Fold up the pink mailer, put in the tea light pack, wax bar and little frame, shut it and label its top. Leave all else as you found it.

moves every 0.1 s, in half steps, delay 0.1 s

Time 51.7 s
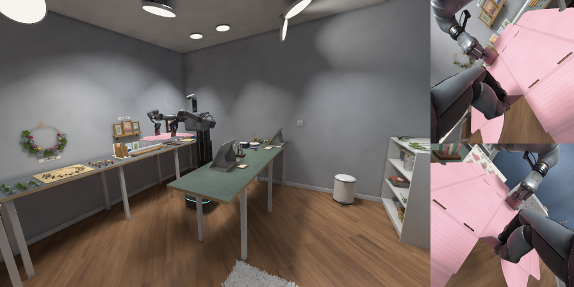C512 R333566759494599488585499448000t517529622i523543622m506542622r486543556e309531861 L384564728486597478585501448000t517471623i523457622m506457621r486457556e486552754

B509500501
Rt502526491i499490495m500487490 B512500501
R496500499 B515500501
B517500501
L501500498 B520500501
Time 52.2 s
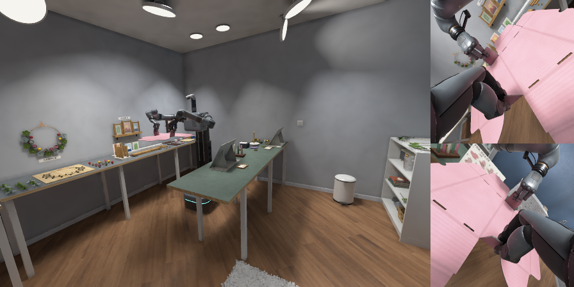C512 R331566754493599488585499448000t517529622i523543622m506542622r486543556e306531857 L382564723486597478585501447000t517471623i523456622m506457621r486457556e483552749

B523500501
B526500501
B528500502
B530500502
B533500501
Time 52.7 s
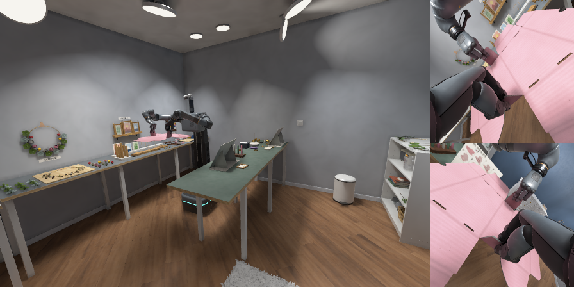C512 R324566743493599488585499448000t517529623i523543622m506542622r486543556e300531846 L375564712486597478585501447000t517471623i523456622m506457621r486457556e477552738

Lt503475491m500517486 B536500501
B538500501
B540500500
B543500500
B545500500
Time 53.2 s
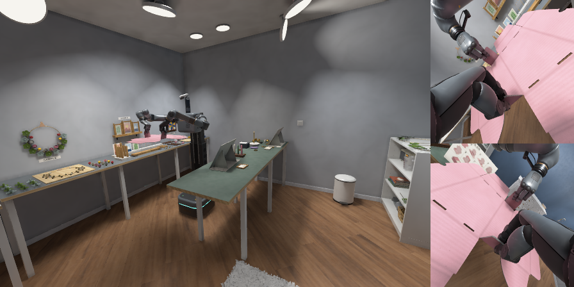C512 R314566726493599488585499448000t517529623i523543622m506542622r486543556e289531828 L365564695486597478585501448000t517471623i523457622m506458621r486457556e467552721

B548500500
B550500500
B551500500
B553500500
B555500500
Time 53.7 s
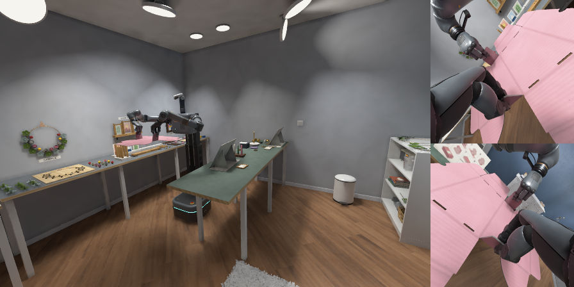C512 R300566703493599488585499448000t517529623i523543622m506542622r486543556e276531806 L352564672486597478585501448000t517471623i523457622m506458621r486457556e453552699

B557500500
B558500500
B560500500
B561500500
B562500501
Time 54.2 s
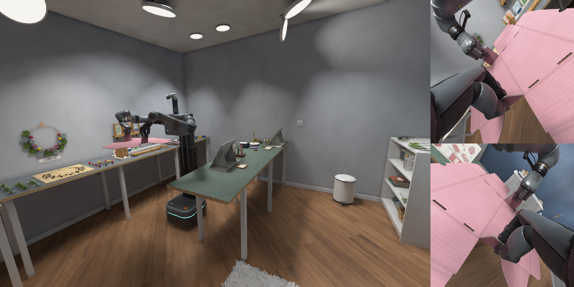C512 R284566676493599488585499448000t517529623i523543622m506542622r486543556e260531779 L336564645486597478585501448000t517471623i523457622m506458621r486457556e437552672

B564500501
B565500500
B566500500
B567500500
B568500500
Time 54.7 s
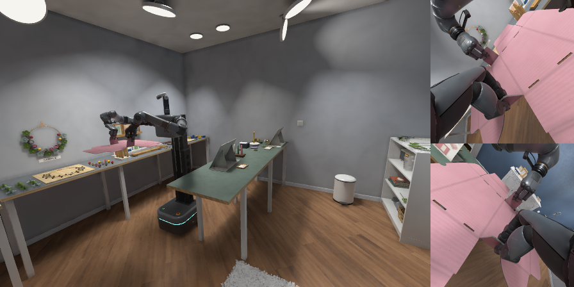C512 R267566646493599488586499448000t517529623i523543622m506542622r486543556e242531749 L318564615486597478585501448000t517471623i523457622m506458621r486457556e419552642

B568500500
Li499509496m500518485 B569500500
B570500500
B570500501
B569500501
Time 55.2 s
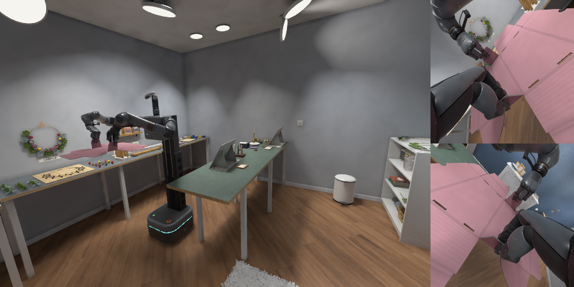C512 R247566614493599488586499448000t517529623i523543622m506542622r486543556e222531716 L299564583486597478585501448000t517471623i523457622m506458621r486457556e400552610

B569500500
B570500500
B570500500
B569500500
B569500500
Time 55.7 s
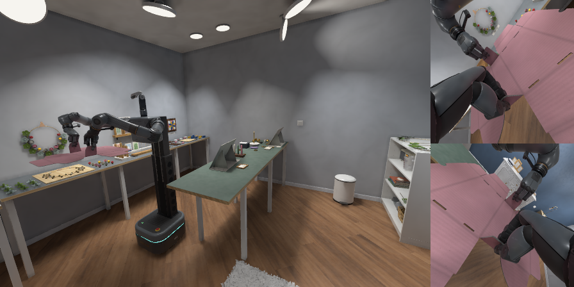C512 R228566581494599488586499448000t517529623i523543622m506542622r486543556e203531683 L279564550486597478585501448000t517471623i523457622m506458621r486457556e381552577

B569500500
B568500501
B568500501
B567500500
B566500500
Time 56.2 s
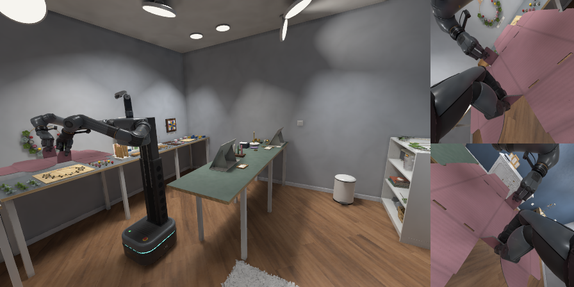C512 R209566549494599488586499448000t517529623i523543622m506542622r486543556e184531651 L260564518486597478585501448000t517471623i523457622m506458621r486457556e362552545

Rm500486489 B564500500
B563500500
B562500500
B561500500
B560501500
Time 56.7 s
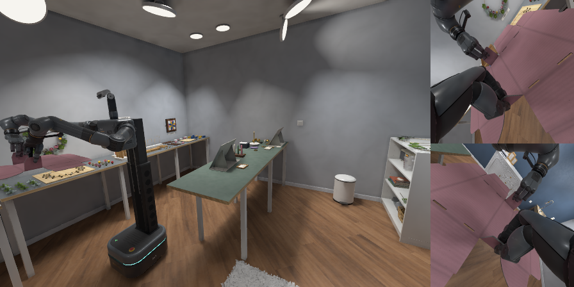C512 R191566518494599488586499448000t517529623i523543622m506542622r486543556e166531621 L242564488486597478585501448000t517471623i523457622m506458621r486457556e344552515

B558501500
B556500500
B554500498
B553500499
Li499508496m500519484 B550500500
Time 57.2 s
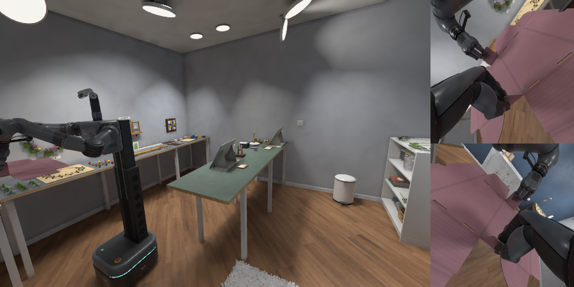C512 R175566491494599488586499449000t517529623i523543622m506542622r486543556e150531594 L226565461486597478586501448000t517471623i523457622m506458621r486457556e328552488

B548500500
B546500500
B545500500
B542500500
B540500500
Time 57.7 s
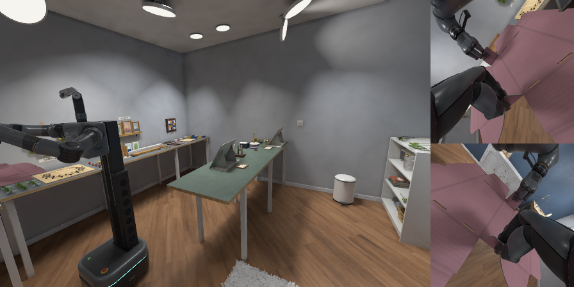C512 R161566469494599488586499449000t517529623i523543622m506542622r486543556e136531571 L213565438486597478586501448000t517471623i523457622m506458621r486457556e314552465

B537500500
B535500500
B532500500
B530500501
B527500501
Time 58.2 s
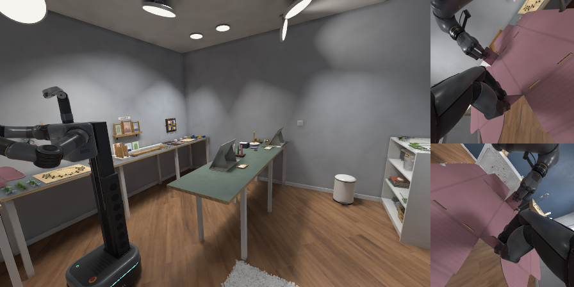C512 R151566451494599488586499449000t517529623i523543622m506542622r486543556e126531554 L202565421486597478586501448000t517471623i523457622m506458621r486457556e304552448

B525500500
Li499507497 B522500500
B519500500
B516500500
B514500500
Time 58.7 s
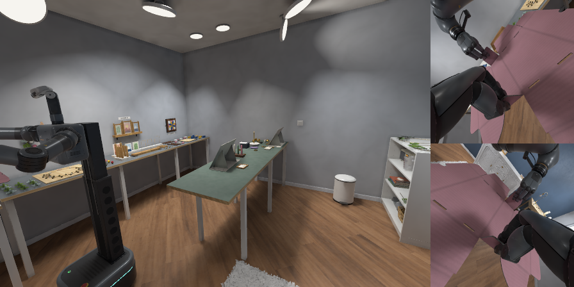C512 R145566440494599488586499449000t517529623i523543622m506542622r486543556e120531543 L196565410486597478586501448000t517471623i523457622m506458621r486457556e298552437

B511500500
B508500500
B505500500
hold
B501500501
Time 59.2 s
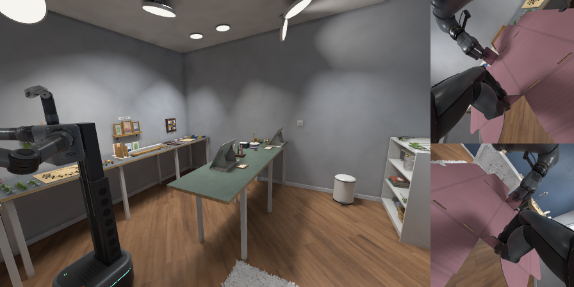C512 R142566435494599488586499449000t517529623i523543622m506542622r486543556e117531538 L193565405486597478586501448000t517471623i523457622m506458621r486457556e295552432

B503500504
B506500508
B508500513
B511501517
B513501521
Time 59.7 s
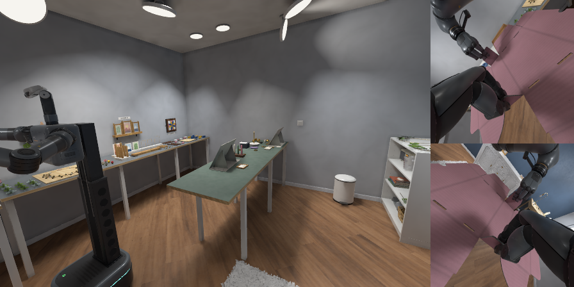C512 R143565432494599488587499450000t517529623i523543622m506542622r486543556e116531534 L195564403486597478587501450000t517471623i523457622m506458621r486457556e296552431

B516501524
R502500501 L504498500 B518501526
B520501530
L501502496501498498500 B522501533
B525501536
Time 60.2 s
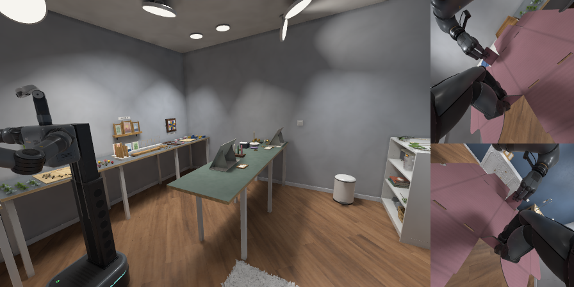C512 R151566415495599487591499459000t517529623i523543622m506542622r486543556e114531513 L206564391489597477591501459000t517471623i523457622m506458621r486457556e303551429

R501500498 L503500499 B527501540
B529502544
R501500498499498502500 B532502547
B534502549
B536502551
